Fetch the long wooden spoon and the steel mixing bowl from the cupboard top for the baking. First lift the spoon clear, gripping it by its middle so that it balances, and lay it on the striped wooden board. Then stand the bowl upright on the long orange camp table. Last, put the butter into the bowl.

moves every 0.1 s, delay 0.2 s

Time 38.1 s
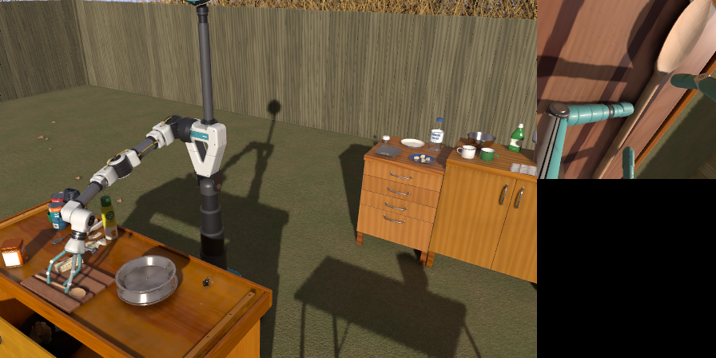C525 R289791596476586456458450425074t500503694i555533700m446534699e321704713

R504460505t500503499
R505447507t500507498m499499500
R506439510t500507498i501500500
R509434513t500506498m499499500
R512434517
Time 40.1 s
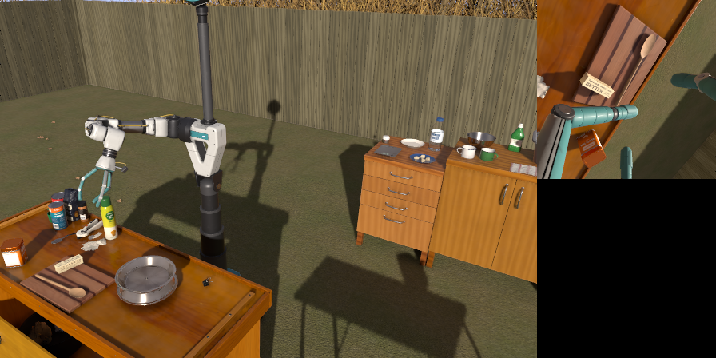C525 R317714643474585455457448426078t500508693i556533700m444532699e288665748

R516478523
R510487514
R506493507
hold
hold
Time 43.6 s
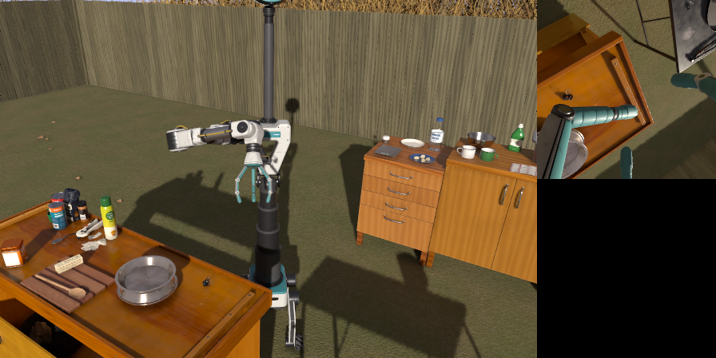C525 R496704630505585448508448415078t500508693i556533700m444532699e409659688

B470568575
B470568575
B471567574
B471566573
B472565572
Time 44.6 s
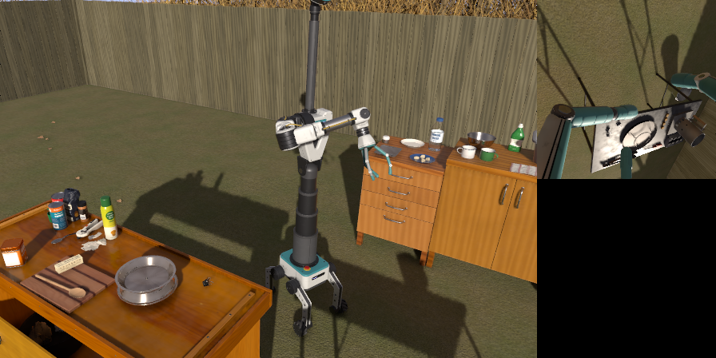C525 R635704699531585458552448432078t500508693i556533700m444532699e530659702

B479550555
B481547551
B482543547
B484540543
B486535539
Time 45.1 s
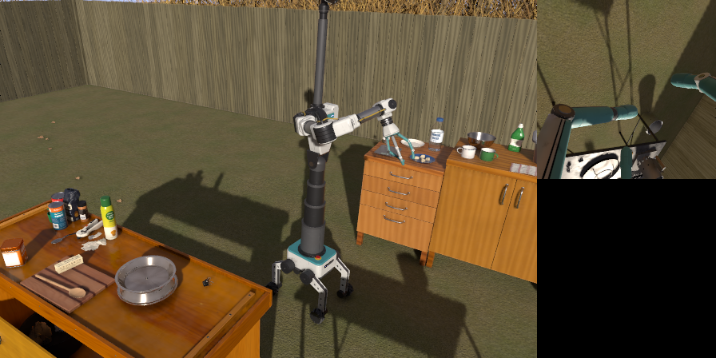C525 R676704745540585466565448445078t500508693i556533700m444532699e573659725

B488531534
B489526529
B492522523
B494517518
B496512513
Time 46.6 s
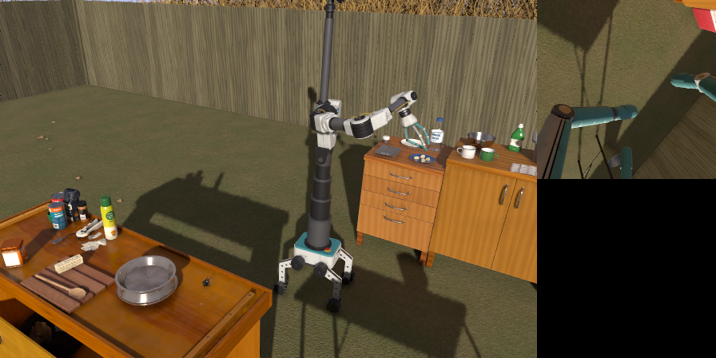C525 R716704791548585478577448464078t500508693i556533700m444532699e621660745

B548482559
B552480564
B556479569
B559478573
B562478576
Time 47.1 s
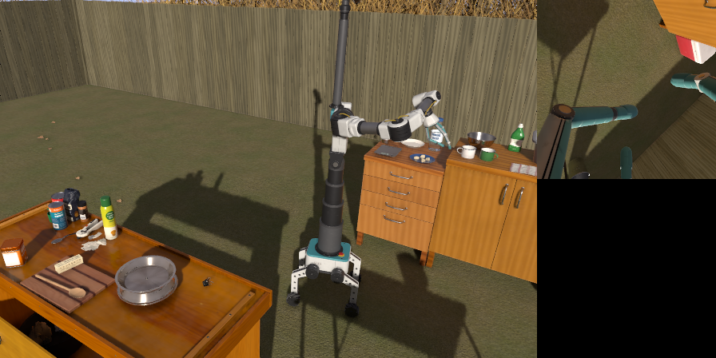C525 R750704801551585488583448481078t500508693i556533700m444532699e668659736

B565477579
B567476581
B568475582
B568475583
B568476584
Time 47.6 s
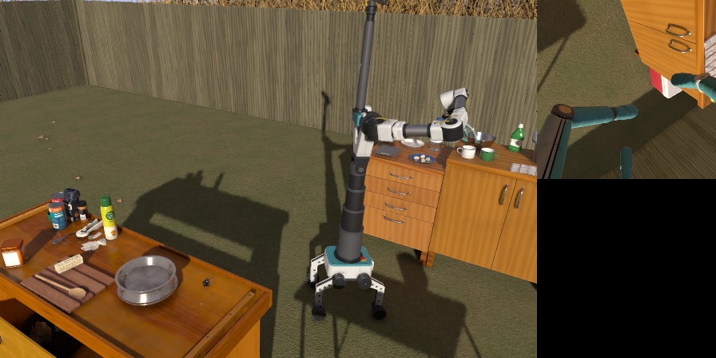C525 R793704826552585503585448506078t500508693i556533700m444532699e733659741

B568476583
B567476582
B566477580
B563477577
B560478574
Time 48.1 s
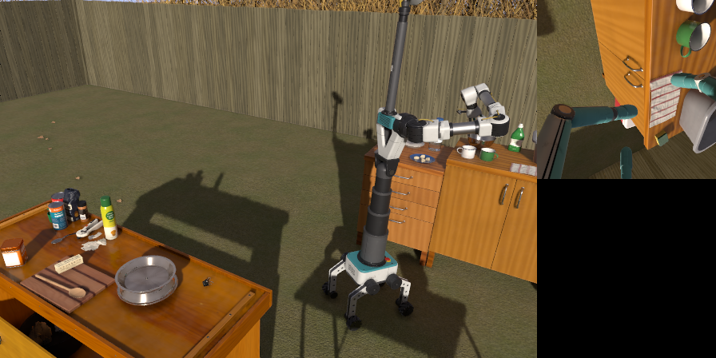C525 R829704866548585519579448532078t500508693i556533700m444532699e798659766

B557479570
B554480566
B550481561
B545483555
B540484549
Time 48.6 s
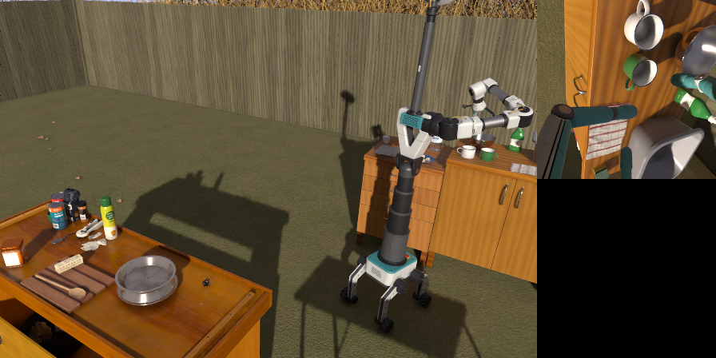C525 R849704908541585532567448552078t500508693i556533700m444532699e847659804

B535486544
B529488537
B523490530
B518492522
B512495515
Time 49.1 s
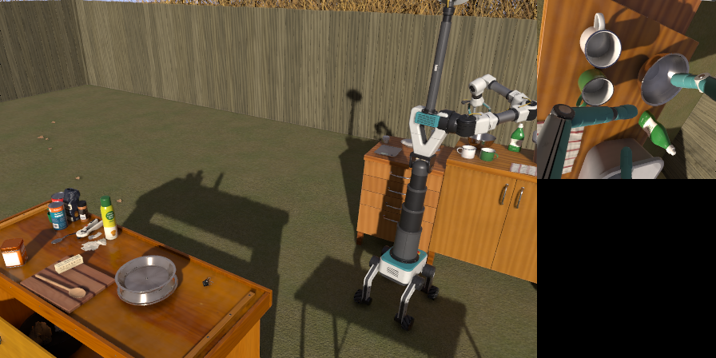C525 R855704939535585539557448564078t500508693i556533700m444532699e872659836

B506498508
hold
hold
hold
hold
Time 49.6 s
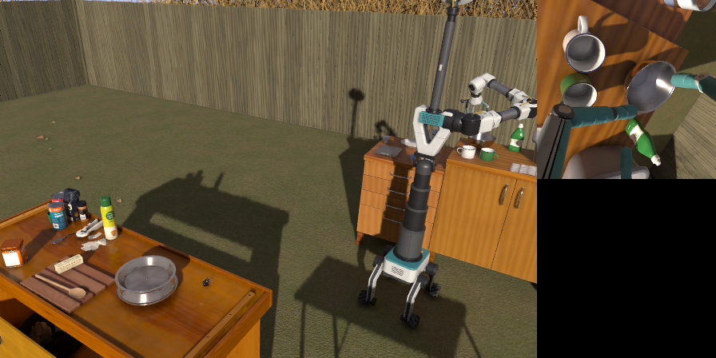C525 R856704947533585541553448566078t500508693i556533700m444532699e878659845

R501500501t500495501m501500500
R505505504500499500500t500459506i495497500m506497500
R511513509i490494500m511494500
R521523516500497500500i490494500m511494501
R529531522499496500500i490494500m511494501
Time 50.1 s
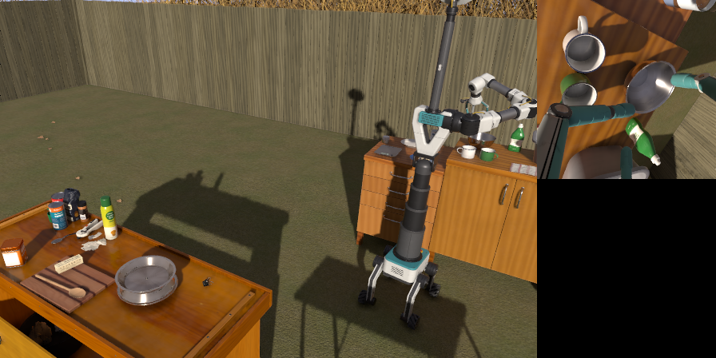C525 R856705947533585541553448567074t500497696i555532700m445531699e878660844

R535537525499496501500i490494500m511494500
R538540527499495500500i490494500m510494500
R539542528500495500500i490494500m510494500
R538541528500495500500i490494500m504497500
R535538526500496500500t500508498i492495498m509495498
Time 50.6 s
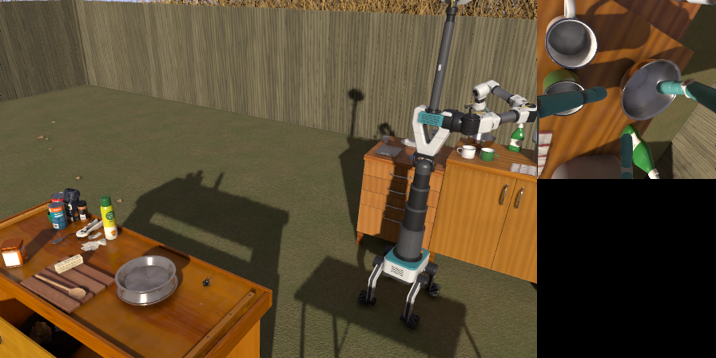C525 R868718956530586541550449570067t500467699i538522700m463521700e879667845

R531533523500496500500t500500501i499499500m502499500
R525527518t500502500i496498500m504498500
R518520514500497500500t500495501i500500501m500500501
R510511508
hold
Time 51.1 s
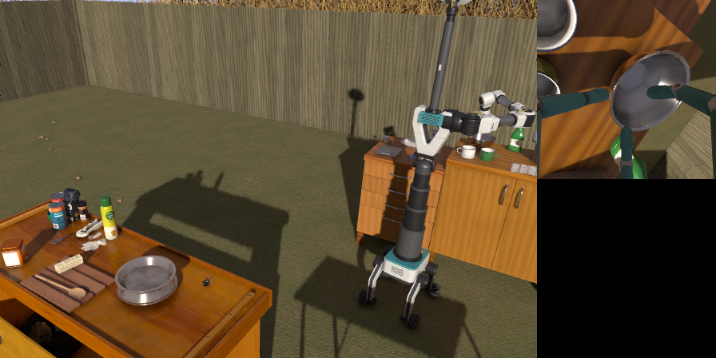C525 R883734967526587542546451574053t500469700i530517699m471517699e878676849

R500500501
hold
hold
R499509503t500503500i498499500m502498500
R501521506t500504499i495497499m505497499
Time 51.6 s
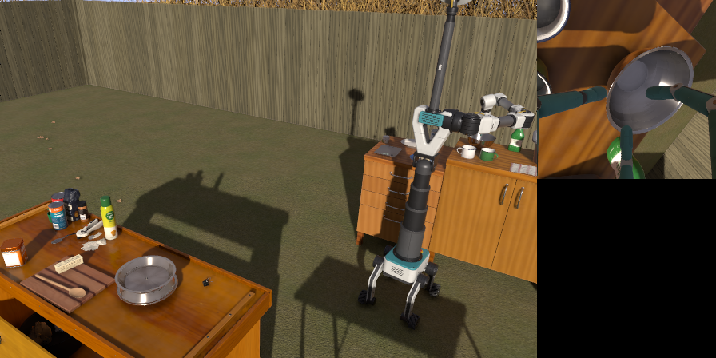C525 R886737969526587542545450574053t500467699i528516699m472516700e878678850

R503537511501501500500t500513497i483490496m517490496
R505546514t500503499i497498499m504498499
R505547513t500498501i503502501m497502501
R505541512500500499500
R503533509
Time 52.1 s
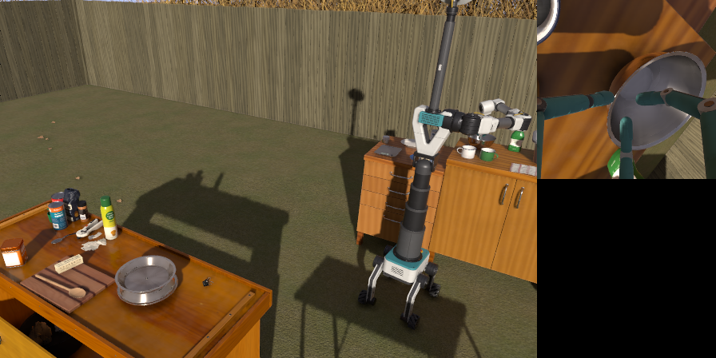C525 R888750973526587543546450574032t500475698i519511697m482510698e877683853

R503526507
R501516504
R500507502
hold
hold
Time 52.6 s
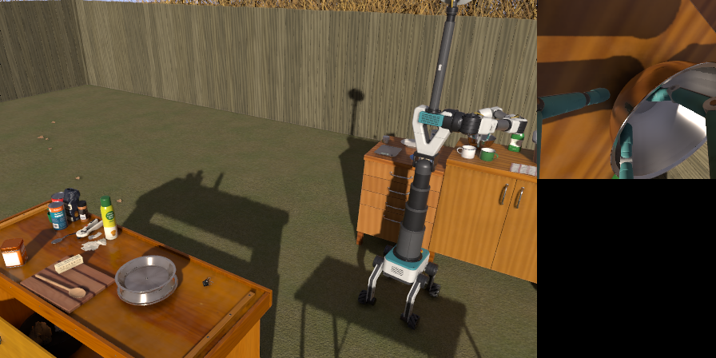C525 R890762977526587542545450574045t500471699i525515699m475514699e875689857

hold
Rt500504500i496498500m504498500
hold
Rt500504500i496498500m504498500
Rt500504500i496498500m504498500
Rt500504500i496498500m504498500
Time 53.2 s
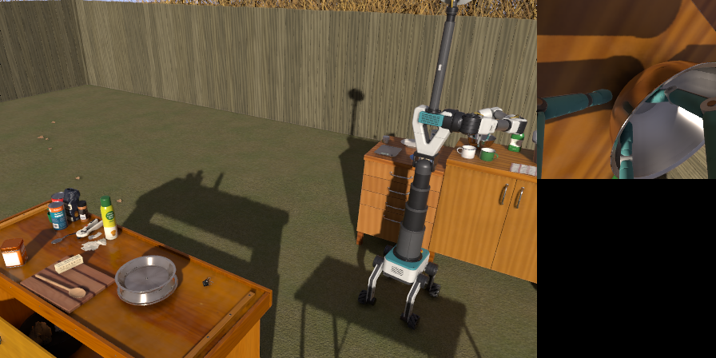C525 R890763977527586543545450574038t500474699i522513699m478513699e875690857

Rt500504500i496498500m504498500
Rt500504500i497498500m504498500
Rt500504500i497498500m504498500
Rt500504500i497498500m504498500
Rt500504500i497498500m504498500
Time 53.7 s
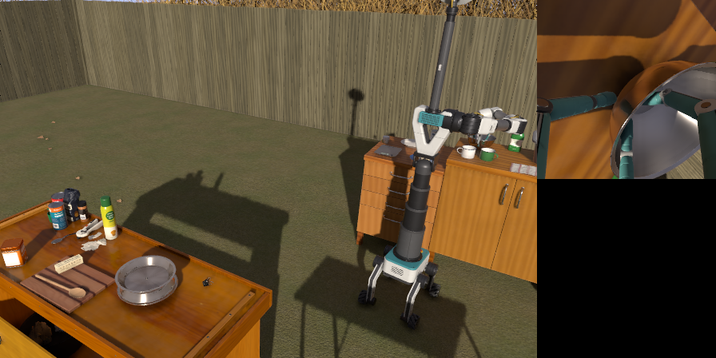C525 R890763977527586543545450574025t500480699i516510699m484510699e875690857

Rt500504500i497498500m504497500
Rt500504500i497498500m504497500
Rt500499500i497498500m504497500
Rt500498500i497498500m504498500
Ri497498500m504498500
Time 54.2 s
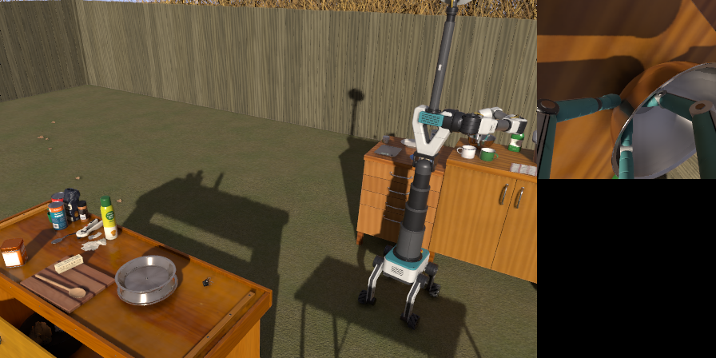C525 R890763977527586543545450574013t500486699i512507699m490506699e875690857

Ri497498500m504498500
Ri497498500m504498500
Ri496498500m504498500
Ri496498500
Ri496497500
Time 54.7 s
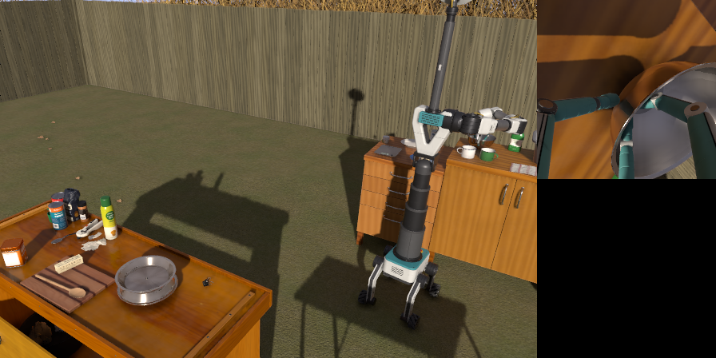C525 R890763977527586543545450574007t500484699i507505699m496502699e875690857

Ri495497500
Rt500510497i487492494m514492494
Rt500522492i474485485m527485485
Rt500530487i464480477m538479476
R498494500m537482477
R498486500i466482480
R498473500t500526489m537483478
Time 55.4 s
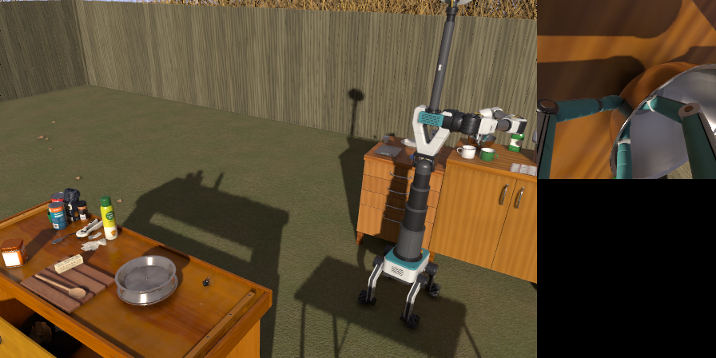C525 R890763977526587542545450574000t500488698i503500698m497498699e875690857

R498460499
R497448498
R494439495m538483477
R489433492
R483432487
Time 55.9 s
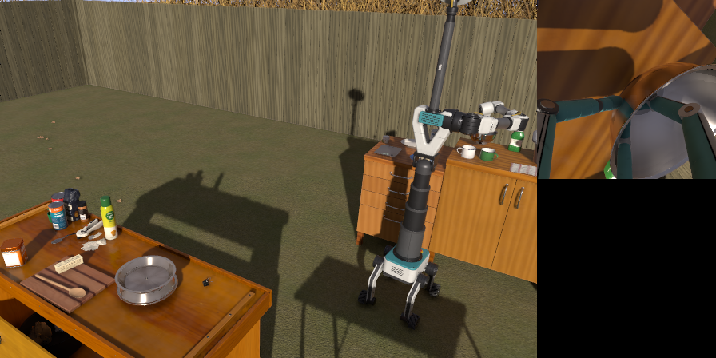C525 R890749977526587542545450574000t500488698i503501698m497498699e875685857

R478435481501501500500
R472440475501502500500
R466446470501504500500
R460453466500505500500
R456459462500505499500
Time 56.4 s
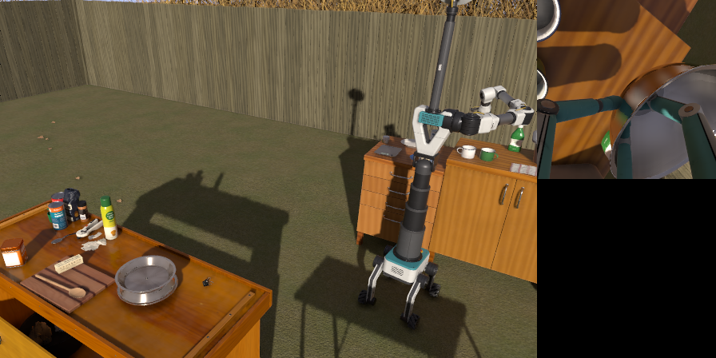C525 R882723970527586543547450573000t500488698i503501698m497499699e877673852

R454464460500505499500m538484477
R455469460500505500500
R457473462499504500500m539484477
R463478467499504500500
R470481474500503500500
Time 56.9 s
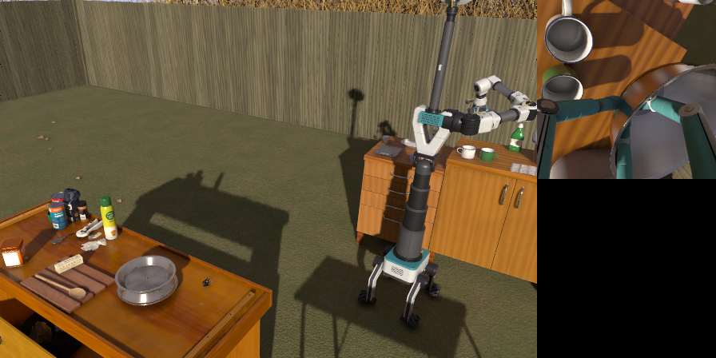C525 R865707953530586541551449569000t500488697i503501698m497499699e878663845

R478487483500502500500e500491493
R487492491e500494495
Ri466482480
R497498499
hold
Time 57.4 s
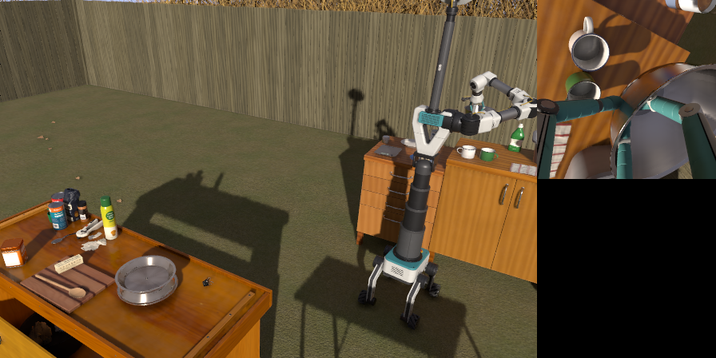C525 R855702944531586540554449568000t500488697i503501698m497499699e878658843

hold
Rm539485477 B499500499
B496499495
B491498489
B486496483
B481495478
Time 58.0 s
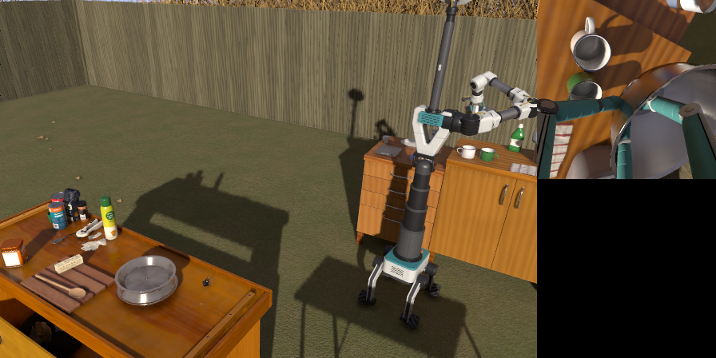C525 R855702943531587539554450567000t500489697i503501698m497499699e878658841

Rm540485477 B476494472
B472493466
B467492461
B463491456
B459491451
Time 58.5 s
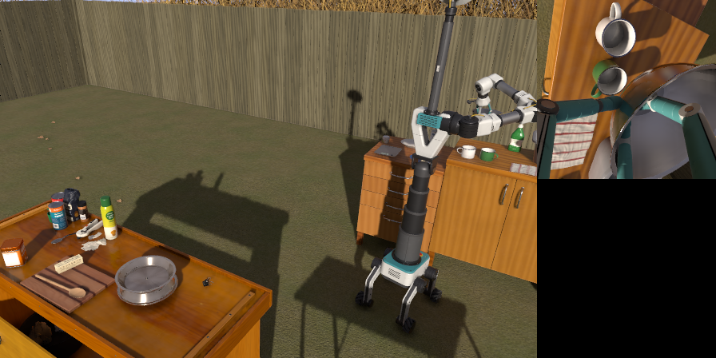C525 R859702922535587536560450562000t500489697i503501698m497499699e872658818

B455490446
B451489442
B447488438
Ri466483480 B444488434
B441488430
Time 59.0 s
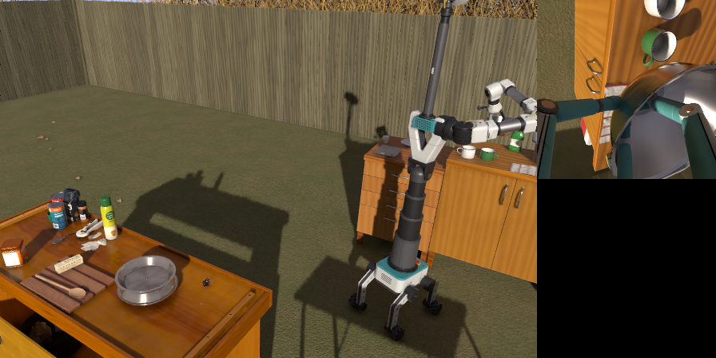C525 R860702878541587529571450549000t500489697i503501698m497499699e852658774

B438488427
Ri466482480 B435487425
Rm541486476 B434486422
B432486419
B430487417
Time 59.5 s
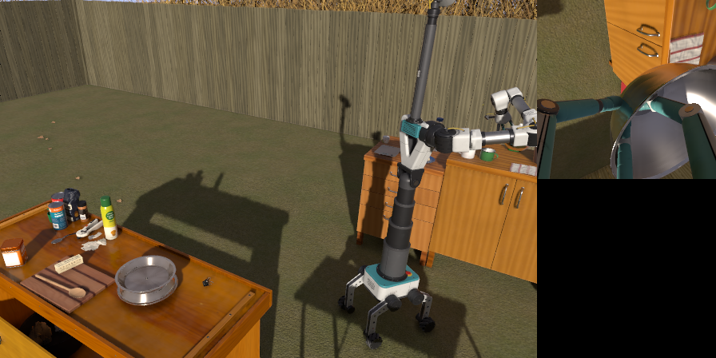C525 R846702817547587517582450529000t500489697i503501698m497499699e812658719

B429486417
Rt500525490 B428486416
B428486415
B427486414
B428486414
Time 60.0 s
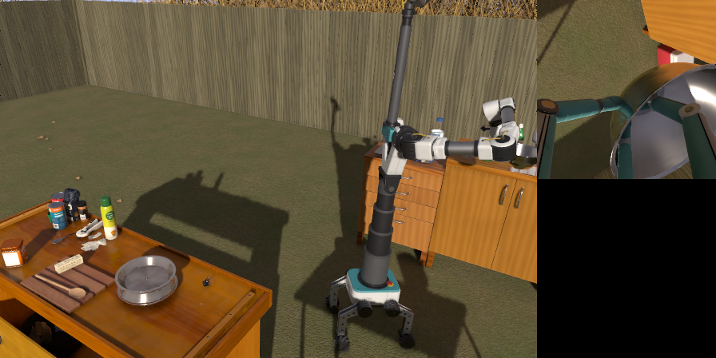C525 R811702754550587502586450502000t500489697i504501698m498499699e748658672

B428486415
B429487416
Rm541486476 B430487418
B432487420
B434486422
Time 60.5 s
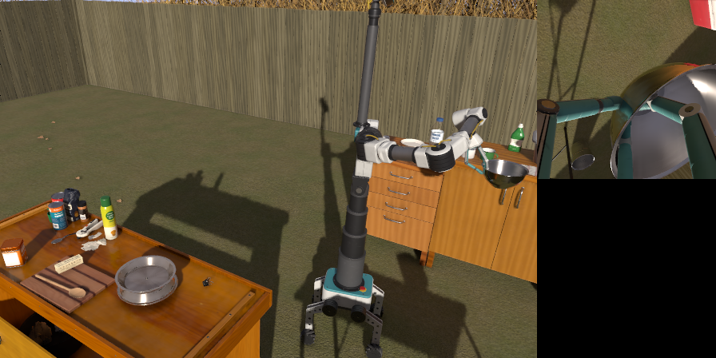C525 R756702703548587485583450474000t500489697i504501698m498499699e671658646

B436487424
Ri465483480 B438487426
B440488430
Rm542487476 B444488434
B447489437
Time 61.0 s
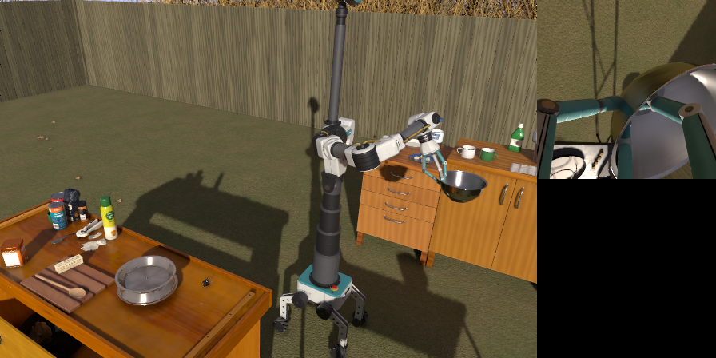C525 R694702675542587472571450451000t500489697i504501698m498499699e596658645

B451489441
Ri465482479 B455490446
Rm542486475 B459491451
B462491456
Rt500524490 B467492461
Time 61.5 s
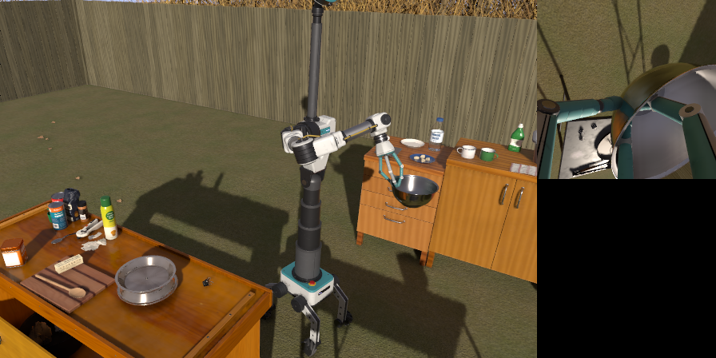C525 R641701666534586463558450436000t500489697i504502699m498500699e539658660

B472493466
Rm542487475 B476494471
B480495477
B485497482
B491498488
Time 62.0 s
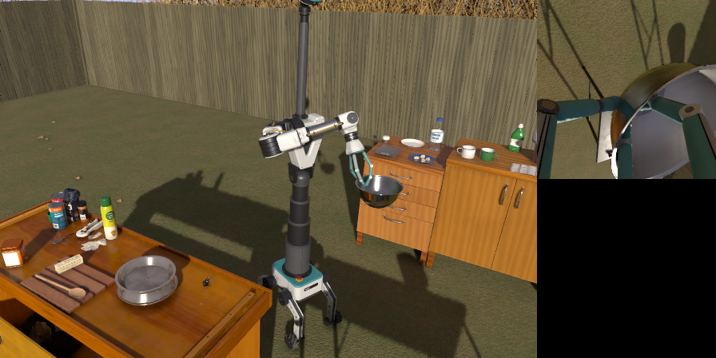C525 R608702667528586459548450428000t500489697i504502699m498500699e505658675

B496499494
B500498496
B503493491
B507485482
B511477472
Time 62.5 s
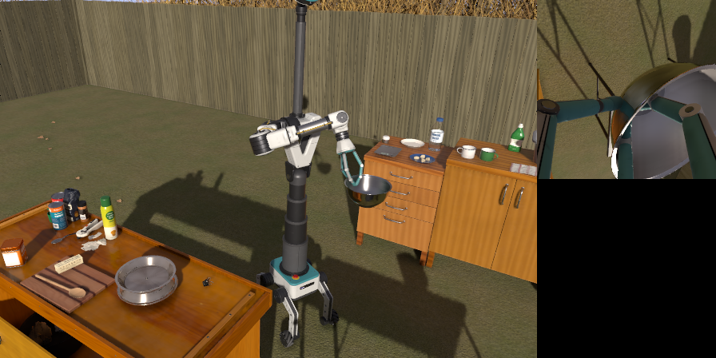C525 R600702667526587457545450426000t500489697i504502699m498500699e497658680

B513470462
Rm543487475 B516463453
Rt500523491 B518458446
B520453440
Ri464482479 B521449434
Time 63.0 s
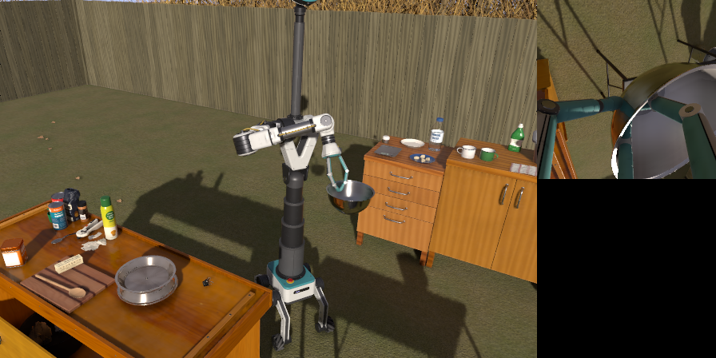C525 R575702651521587454537450422000t500489697i504502699m498500699e472658675

B523445428
B524442424
B525439421
B525438419
B525437419
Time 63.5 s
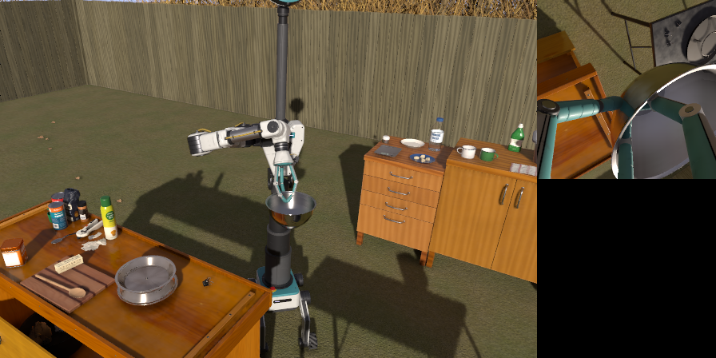C525 R515702624509587451515450415000t500489697i504502699m498500699e422658675

B525438420
B525439422
B524441425
B522445429
B521449434
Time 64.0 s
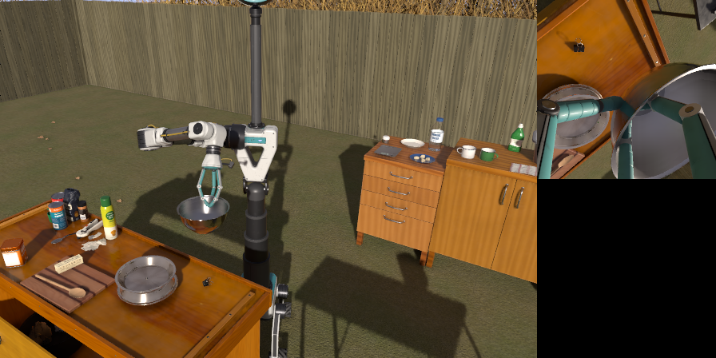C525 R437702614494587450489450414000t500489697i504502699m498500699e365658690

Rm543487474 B519454440
B517459446
Ri464482478 B515466454
B513472463
B510479472
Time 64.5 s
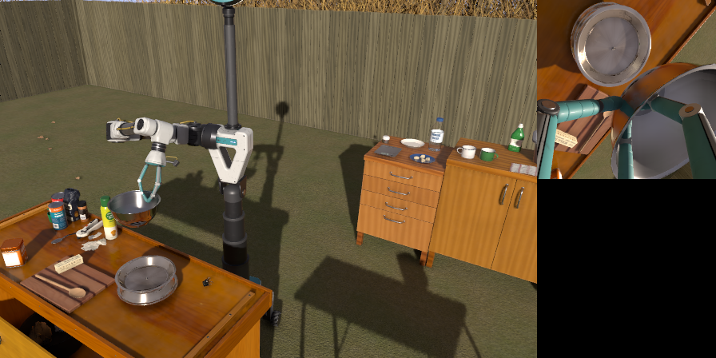C525 R376702624482587453468450419000t500489697i504502699m498500699e325658714

Rt500522491 B507486482
B503494491
Ri464481478
Rm544488474
hold
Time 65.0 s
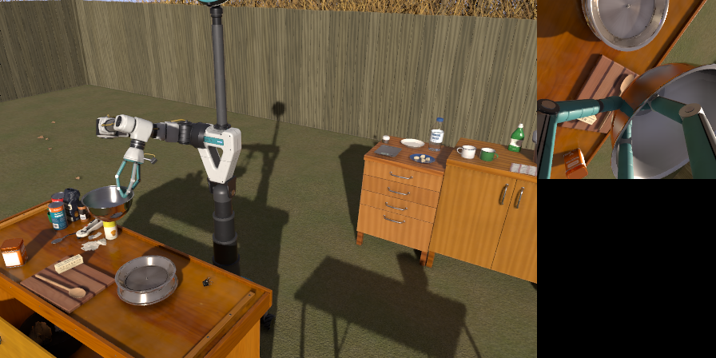C525 R353702631478587455461450423000t500489697i504502699m498500699e311658724

hold
Ri463482478
hold
hold
hold
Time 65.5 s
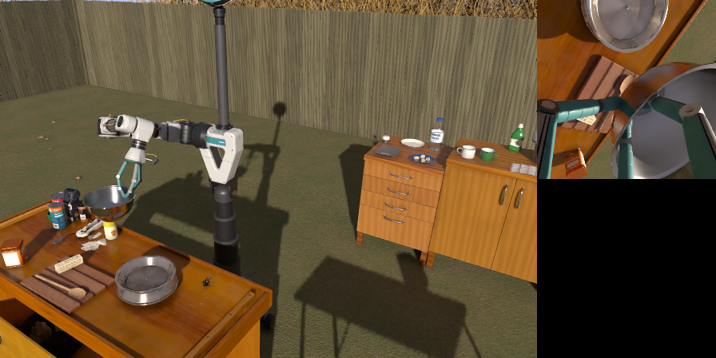C525 R354702631477587455461450423000t500489697i504501699m498500699e311658725

hold
R500505510
R497513520
R493524535500501500500
R490532545500502499500
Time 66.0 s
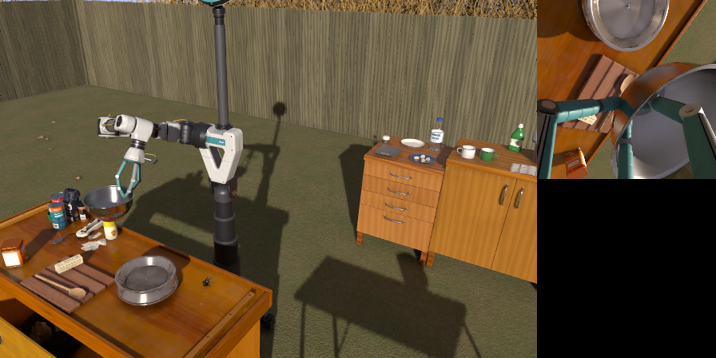C525 R354702632478587455461450423000t500489697i504502699m498500699e310658726

R489539551
R489543553500501499500
R490548550501501499500
R491552546501502499500t500521492
R493557539
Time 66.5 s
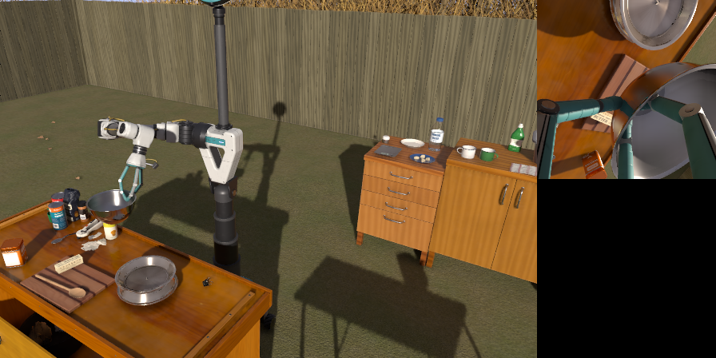C525 R349716649478587455459450423000t500489697i504502699m498500699e303666743

R494561533
R496564526
R497566520500500500500e498522529
R499568513
R501568508i462482477
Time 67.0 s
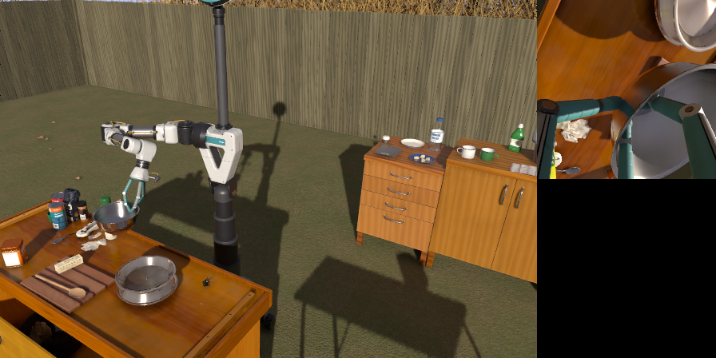C525 R345741665478587457457451424000t500489697i504502699m498500699e300677760

R502563504
R502555502
R502542501
R502531501
R502522501
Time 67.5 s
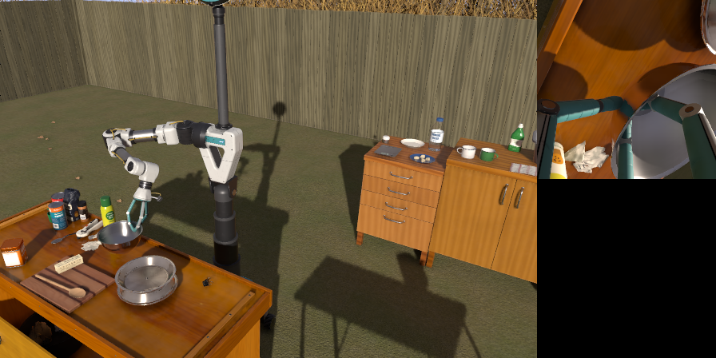C525 R344769669478588457457452423000t500489697i504502699m498500699e300687762

R502517501
R501510501
hold
Rm545488473
hold
